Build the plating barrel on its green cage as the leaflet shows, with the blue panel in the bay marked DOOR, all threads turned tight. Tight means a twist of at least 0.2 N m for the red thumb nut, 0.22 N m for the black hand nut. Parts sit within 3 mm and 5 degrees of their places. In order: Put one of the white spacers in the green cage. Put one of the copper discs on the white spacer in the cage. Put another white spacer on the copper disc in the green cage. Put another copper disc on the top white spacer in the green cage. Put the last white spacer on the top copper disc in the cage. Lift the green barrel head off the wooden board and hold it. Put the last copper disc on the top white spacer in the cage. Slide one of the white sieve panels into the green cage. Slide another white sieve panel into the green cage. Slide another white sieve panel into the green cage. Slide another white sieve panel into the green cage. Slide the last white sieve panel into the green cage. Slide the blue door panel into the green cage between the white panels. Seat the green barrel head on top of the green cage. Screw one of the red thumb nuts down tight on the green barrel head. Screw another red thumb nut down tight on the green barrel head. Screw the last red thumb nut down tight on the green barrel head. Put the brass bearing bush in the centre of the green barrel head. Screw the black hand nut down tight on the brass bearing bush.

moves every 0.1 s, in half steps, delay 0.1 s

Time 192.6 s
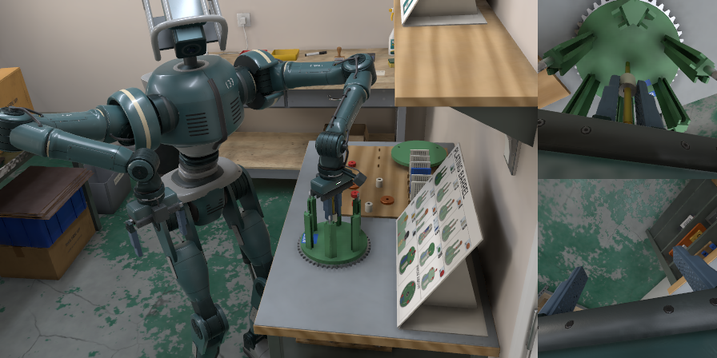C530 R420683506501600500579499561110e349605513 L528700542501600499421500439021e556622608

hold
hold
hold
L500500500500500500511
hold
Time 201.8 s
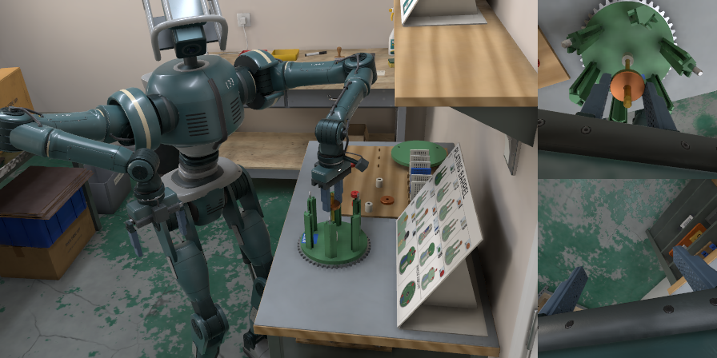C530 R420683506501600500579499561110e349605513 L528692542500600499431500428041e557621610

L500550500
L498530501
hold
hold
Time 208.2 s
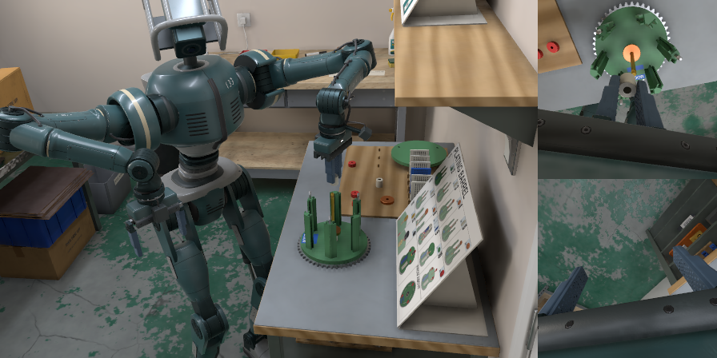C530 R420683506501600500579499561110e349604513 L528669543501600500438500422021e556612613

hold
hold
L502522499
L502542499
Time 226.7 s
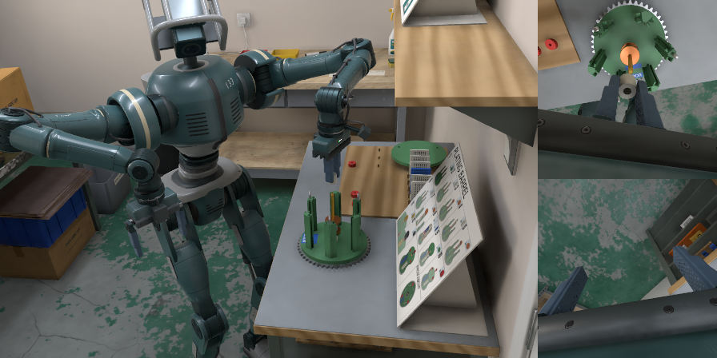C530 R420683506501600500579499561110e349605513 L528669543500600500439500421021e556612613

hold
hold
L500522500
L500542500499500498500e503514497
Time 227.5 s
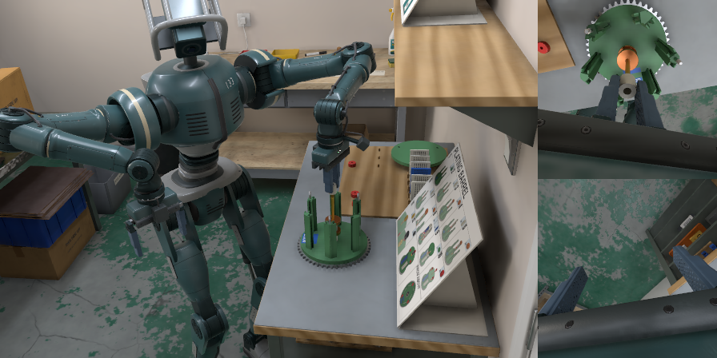C530 R420683506501600500579499561110e349605513 L528677542501600499439500421021e556614612

L500510500
hold
hold
hold
L500522500
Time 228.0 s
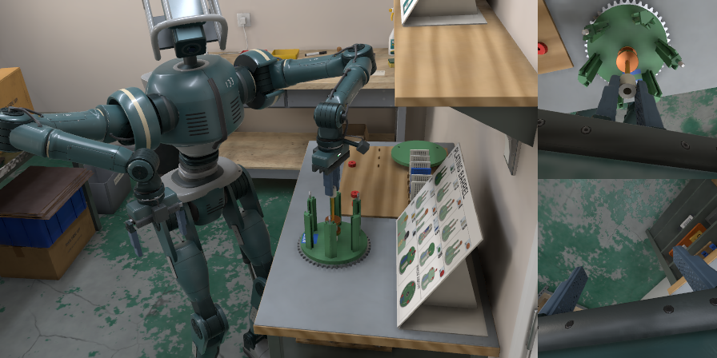C530 R420683506501600500579499561110e349605513 L528679542501600499439500421021e556615611

L500548500
L500560500
L500560500
L500556500e499520492
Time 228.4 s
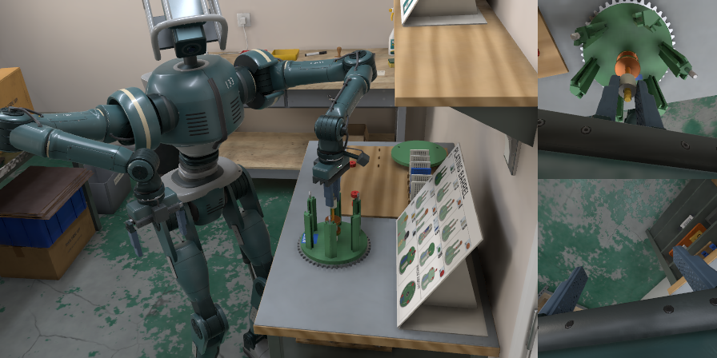C530 R420683506501600500579499561110e349605513 L528689542501600499439500421021e557619610

L500550500
L500528500
hold
hold
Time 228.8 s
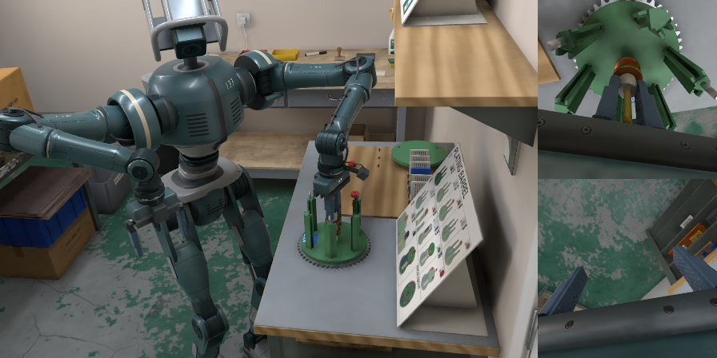C530 R420683506501600500579499561110e349605513 L528697542501600499439500421021e556623609

hold
L500500500500500500510
hold
hold
hold
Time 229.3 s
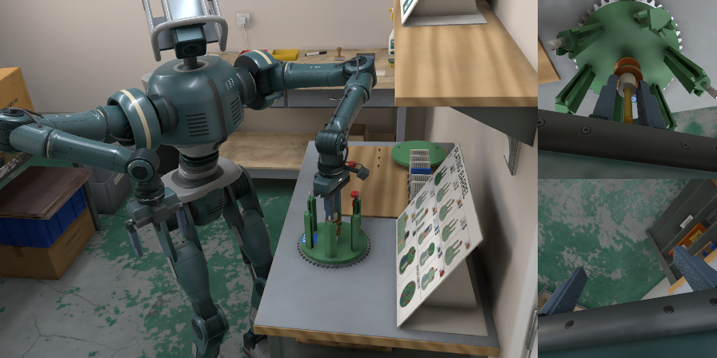C530 R420683506501600500579499561110e349605513 L528697542501600499439500421029e557623609

L500496500
L500470500
L500440500
L500418500
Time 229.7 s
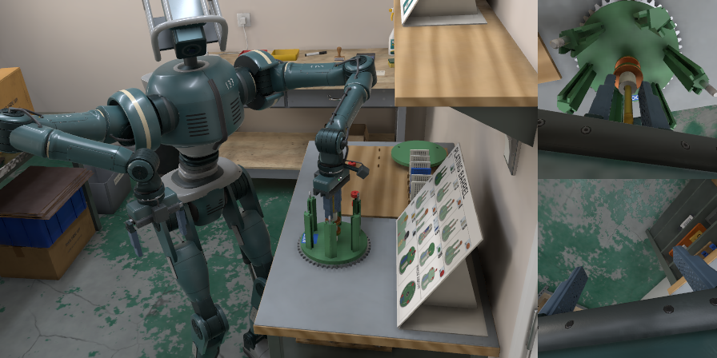C530 R420683506501600500579499561110e349605513 L528695542501600499439500421031e557622610

L500414500500500500535
L508444499493496505500
L519478498487494510500e514496538
L530492498479490513500e519508550
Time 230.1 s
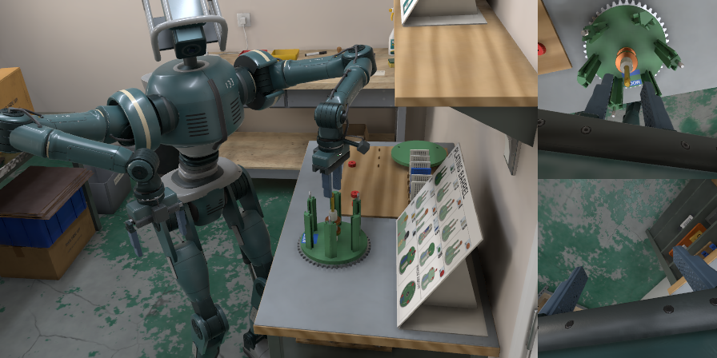C530 R420683506501600500579499561110e349605513 L528678542500600497440497420041e557616613

L537492500474488515500e522516567
L538490501470488517500
L538488501470488515500
L541488504471486514500
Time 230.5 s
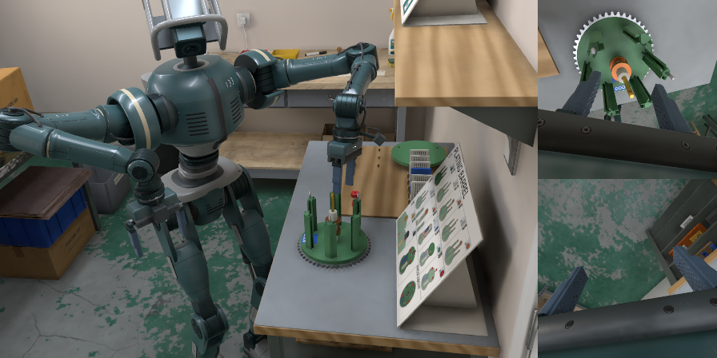C530 R420683506501600500579499561110e349605513 L536676542489597477448475418066e561619627

L544488505471486513500
L543488510470486511500
L547488513468484511500
L546488517469484509500
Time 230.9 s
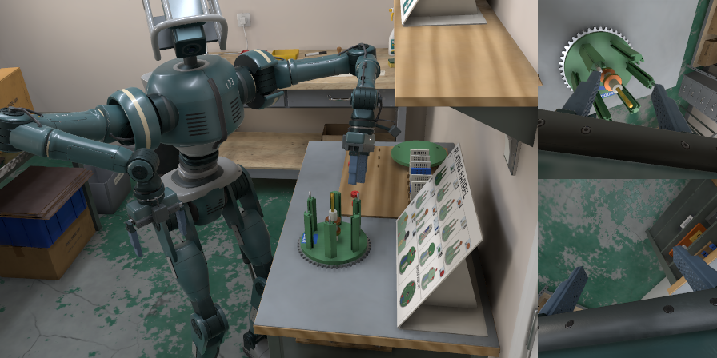C530 R420683506501600500579499561110e349605513 L545674543484588455460452422066e563624643

L550488520470484506500
L551488524470482506500
L554492529470480506500
L554494536471480504500
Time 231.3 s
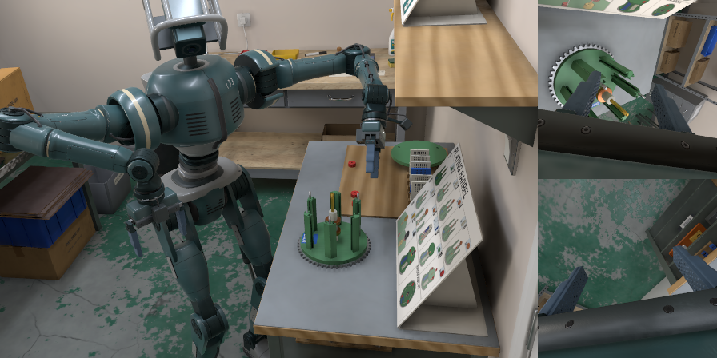C530 R420683506501600500579499561110e349605513 L556671548487574434473433431066e561629660

L554494540472480501500
L556496544472478501500
L556500550474476500500
L557504556476474499500
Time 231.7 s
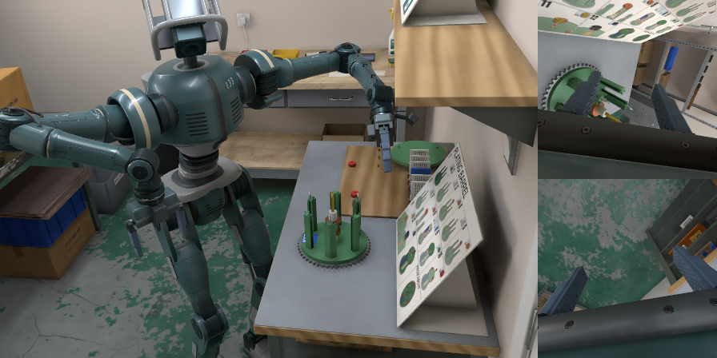C530 R420683506501600500579499561110e349605513 L568670557497557418484419444066e555632675

L555506562477472497500
L553508569479470496500
L550508572481472497500
Re500500500 L546512578484470498500e455508552
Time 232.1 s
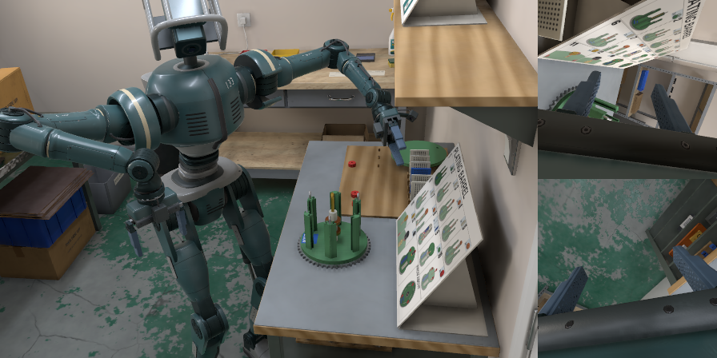C530 R420683506501600500579499561110e349605513 L581671570517541410493410457066e546631688

L543514581486468497500
L541516587486468497500
L537520591486468497500
L531520593488466497500e436536543
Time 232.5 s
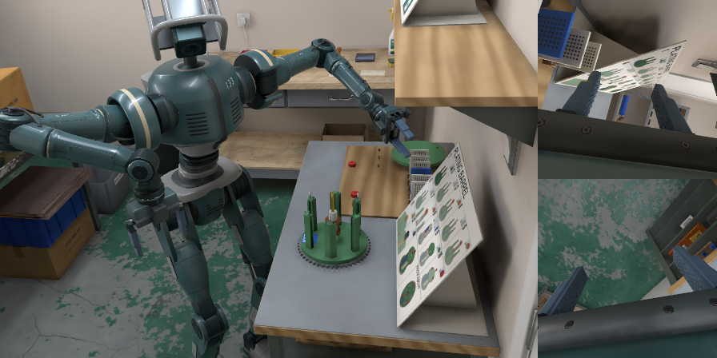C530 R420683506501600500579499561110e349605513 L591674589539530413500406467066e535634700

R500500500500500500460 L526522597490466498500e434526539
R500500500500500500460 L521524600491466499500e431524536
R500500500500500500460 L517522601492466501500e429520532
R500500500500500500460 L512520604494466501500e429518526
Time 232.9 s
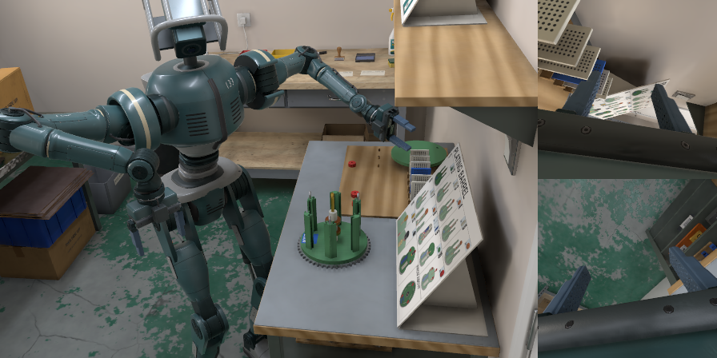C530 R420683506501600500579499561097e349605513 L596679610561522424506403477066e520642709

R500500500500500500460 L504520607494466501500e425514523
R500500500500500500467 L498520607494466501500
L496520608494466501500e431500516
L489518607494466501500e447476514
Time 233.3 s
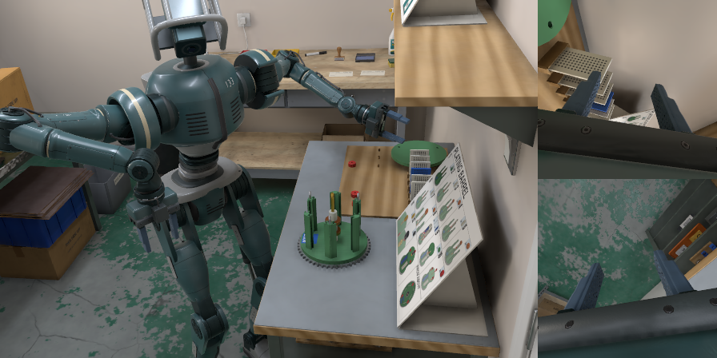C530 R420683506501600500579499561061e349605513 L597683634578519441512402484066e503645714

L484516605494466501500e460458513
L483512588494472501500e480450509
L485516567496478500500e489466505
L492548536e503516497
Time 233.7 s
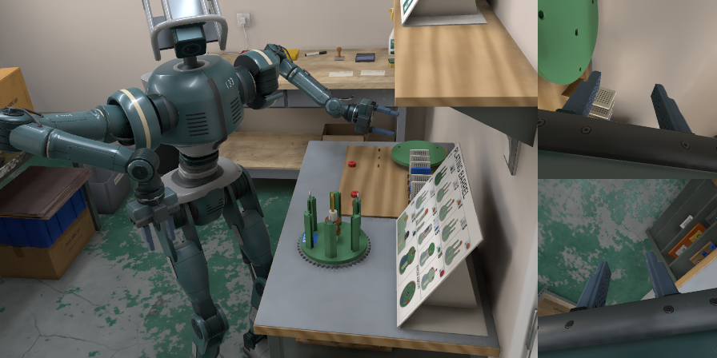C530 R420683506501600500579499561046e349605513 L594687656590517460515401492066e494638717

L499584513500496500500e516554491
L503590501
L502574499e499564487
L499540498e483552490
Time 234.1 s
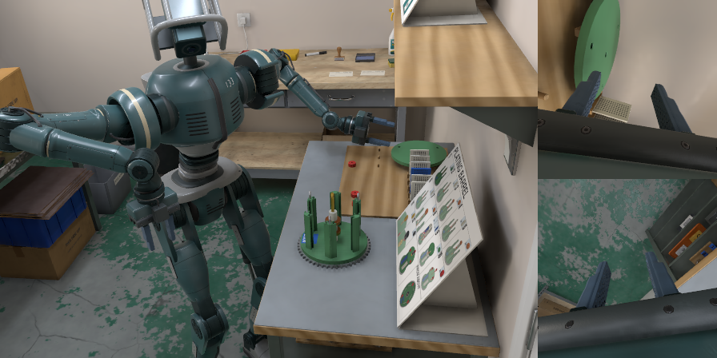C530 R420683506501600500579499561046e349605513 L593701661592516465515401494066e496645716

L497514499
hold
L501500502
hold
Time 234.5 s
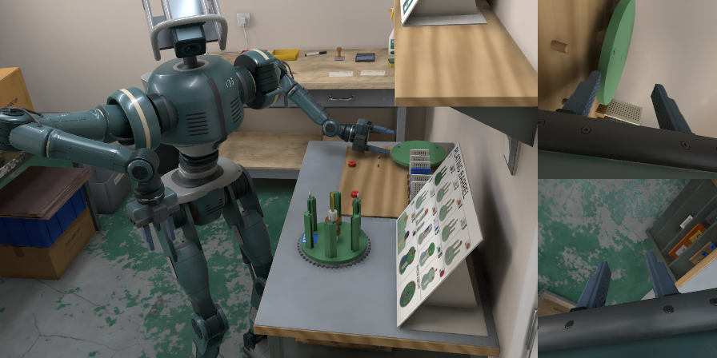C530 R420683506501600500579499561046e349605513 L593707661592517465516401494066e494652714

R500500500502502499500
R497502499504510498500
R497502497507520495500
R497504497512530493500e484514509
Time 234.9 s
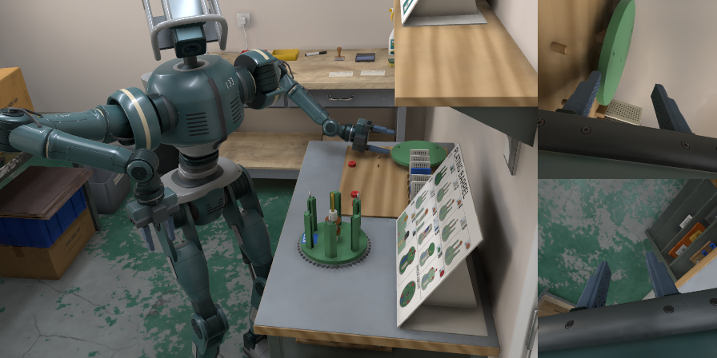C530 R420683506502600501581498559046e348606513 L593707661592517465516401494066e494651714

R497506497518540490500
R500506496521550487500e473532514
R504508498527556486500
R509510501533562486500e472548512
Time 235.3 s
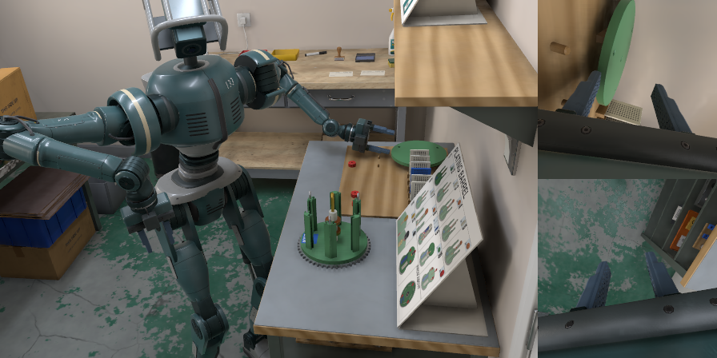C530 R420684505511599512594485531046e343611516 L593707661592517465516401494066e494651714

R517512499540566483500e473554514
R528510499547568482500e480564509
R538508503554568484500e487574505 Le503496501
R548508506563568484500e494580502 Le504498500
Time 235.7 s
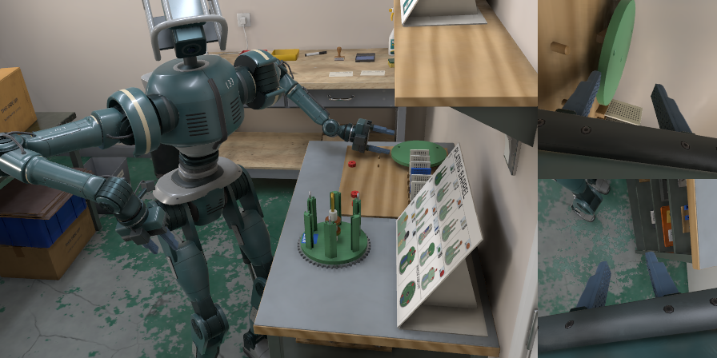C530 R425686505538587533591472468046e337628518 L593706661592517465516401494066e494651714

R561506505567562484500e507586497
R571502504573556488500e519584490
R583498506579548492500e533582481
R590494507581540496500e546576476
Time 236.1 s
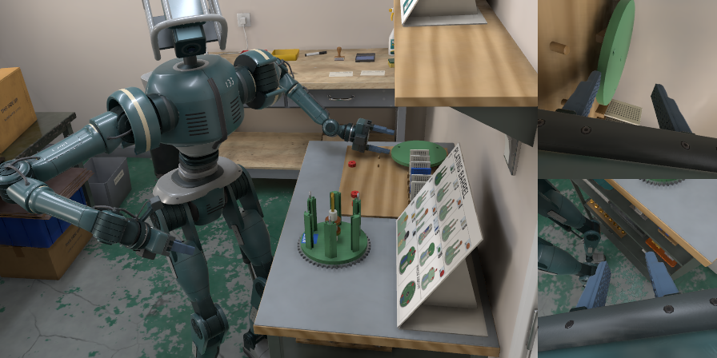C530 R437687505562562548567491426046e339642517 L593707661592517465516401494066e494651714

R595490509581532500500e558568473
R600486514580524505500e567556469
R603484517578516510500e576546465
R606482518574508516500e585538464
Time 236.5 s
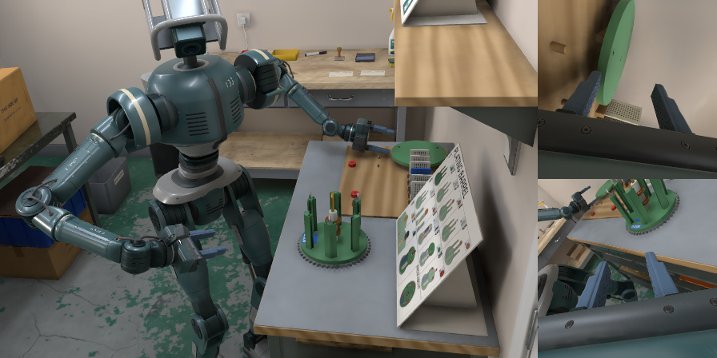C530 R460684508576524561545548425046e356660509 L593707661592517465516401494066e494651714

R602482520568502521500e588522462
R597482524560498524500e589508464
R591482524552496526500e585500470
R585482525547494528500e584492473
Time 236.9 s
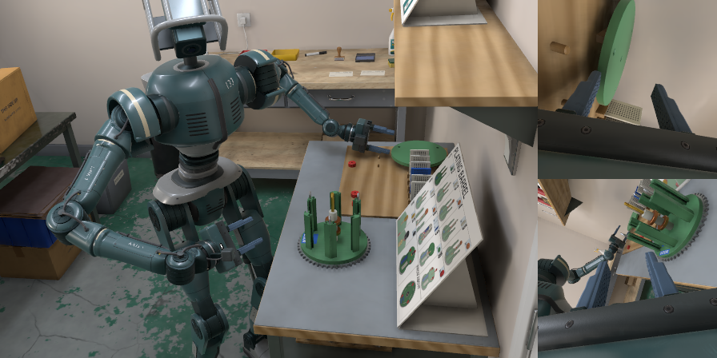C530 R482680513573504568534585459046e376663502 L593707661592517465516401494066e494651714

R576484524540494528500e577484476
R565488520531494528500e570480481
R557490517526494526500e561476485
R548492515520496522500e552476489
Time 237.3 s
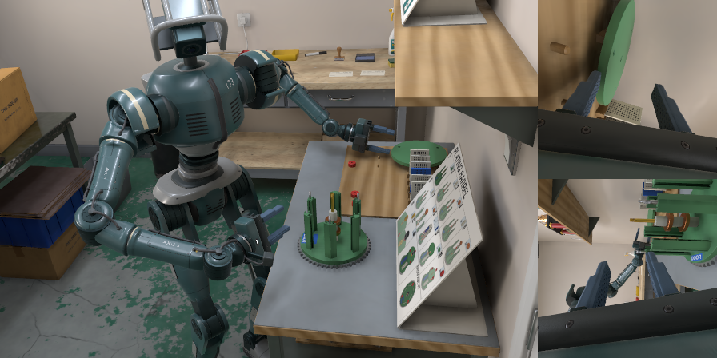C530 R497677517570498572517597485046e389660498 L593707661592517465516401494066e494651714

R538494512514498518500e543482493
R530494509511498515500e531482496
R520496507507498512500e520484496
R510498504
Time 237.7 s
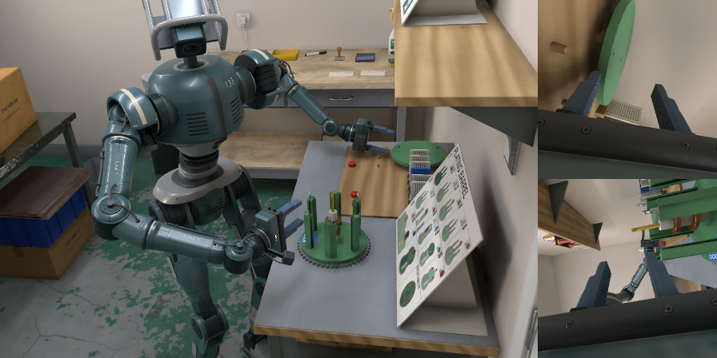C530 R506676520568499574503600499046e399656496 L593707661592517465516401494066e494651714

hold
hold
hold
L509510496e488530492
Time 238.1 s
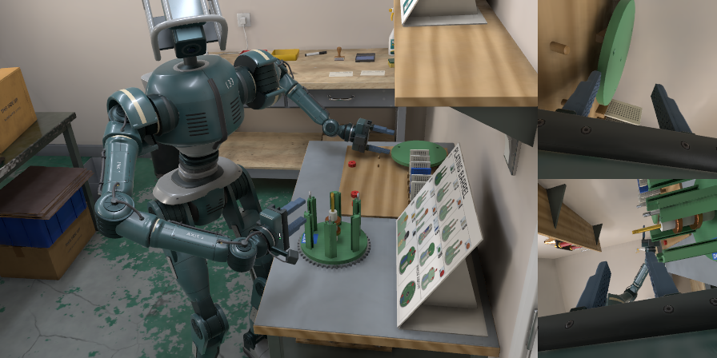C530 R507675521567500574500600500046e400655496 L593707661592517465516401494066e494651714

L520520491e481560482
L528518488e494554481
R502500499 L530510489500500500460e509534485
L520504491500500500460
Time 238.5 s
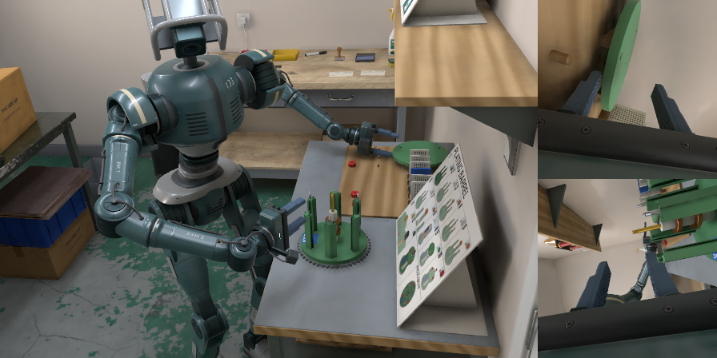C530 R507675521567500574500600500046e400655496 L598710659592517465515401494066e492660712

L506500498500500500460
L500498500500500500460
L500498500500500500460
L500500500500500500462
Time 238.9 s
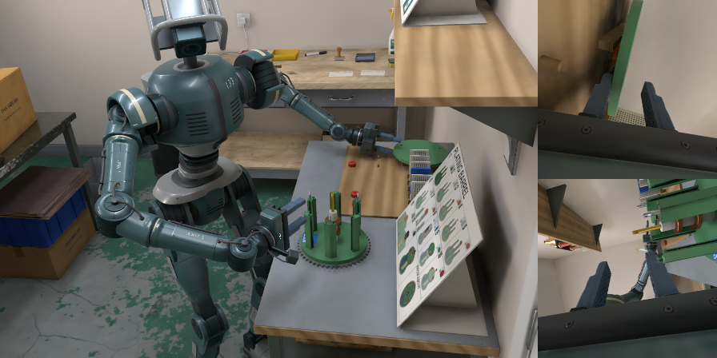C530 R508675521567500574500600500046e400655496 L599710658592517465516401494034e493662711

L500500500
hold
hold
hold
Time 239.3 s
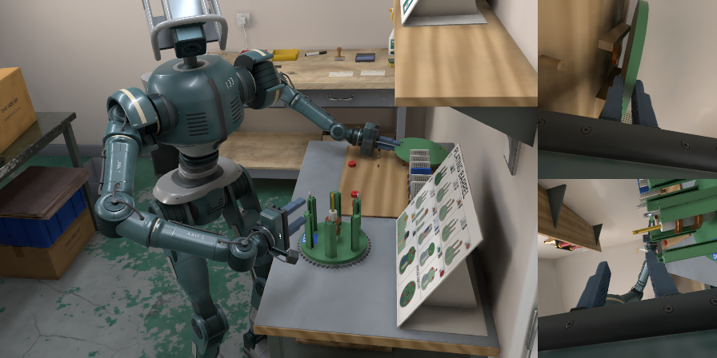C530 R508675521567500574500600500046e400655496 L600710658592517465516401494012e493662711

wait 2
L500472500498500494500e508476509
L500442500495500487500e518452516
L501416497495500483500e526432519
L499410498495500483500e529422518
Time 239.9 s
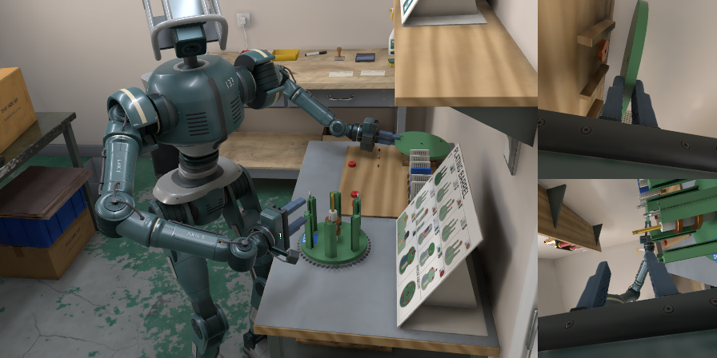C530 R508675521567500574500600500046e400655496 L599702659593511465511401496012e495657712

L492408491493506483500e528416514
L483412481494512485500e524414509
L470434469496522491500e520422502
L461456460498532494500
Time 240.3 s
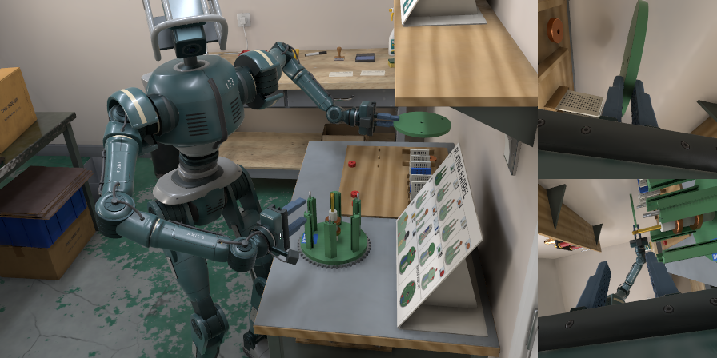C530 R508675521567500574500600500046e400655496 L597683656591501459501400499012e500638716

L456466453499536498500
L457472451499534498500
L462476451499534498500
L464482452497536499500
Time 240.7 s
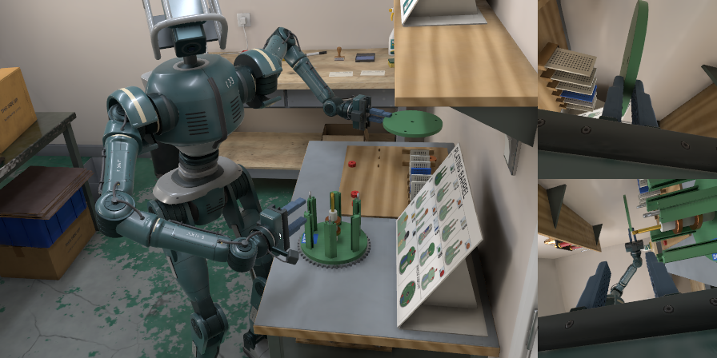C530 R508675521567500574500600500046e401654496 L587676645576500435500400499012e502625715

L467486453497536499500
L468488451499534498500
L466488447499534498500
L466488445497534499500e531494487
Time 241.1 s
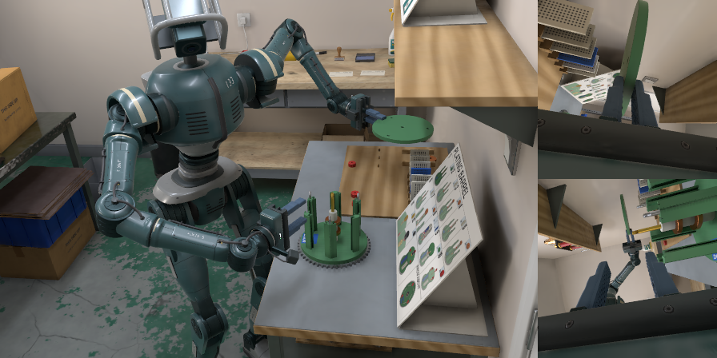C530 R508675521567500574500600500046e400654496 L580674634555501417500400499012e509618713

L465492443497534499500
L466492441497536499500
L469494442497536499500
L470498441497536499500
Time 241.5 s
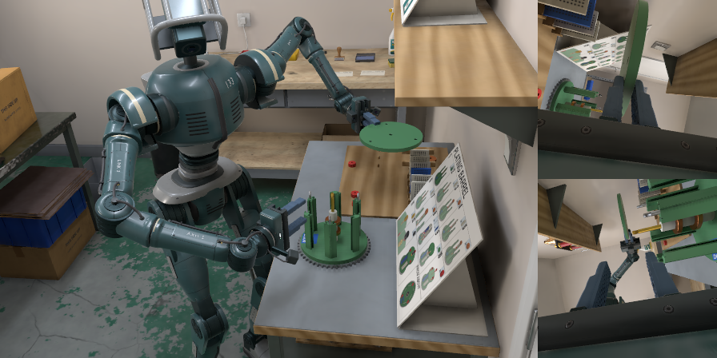C530 R508675521567500574500600500046e400654496 L572672621530501405500400499012e518616709

L470500439497534499500
L470498435497534499500
L470498435497534499500
L469500437497534499500
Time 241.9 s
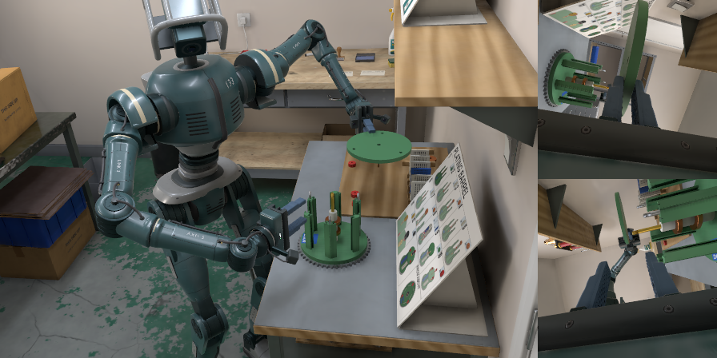C530 R508675521567500574500600500046e400654496 L565672607503500400499400500012e528618703

L471500438498534501500
L471500436498534501500
L468500431496536500500
L468502431496534502500
